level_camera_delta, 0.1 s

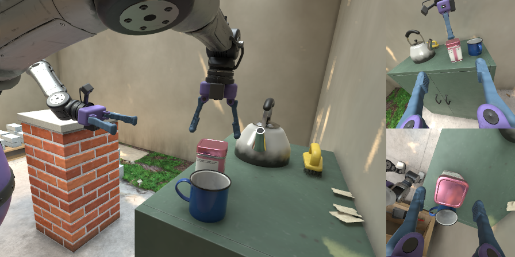R 66 146 535, 0 100 0, 97 0 -24, 100. L -192 168 612, 96 15 -23, -23 0 -97, 100. Camera 299, 2 26 96, 100 -7 0

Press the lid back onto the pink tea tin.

R500477500500500500500 L500500500
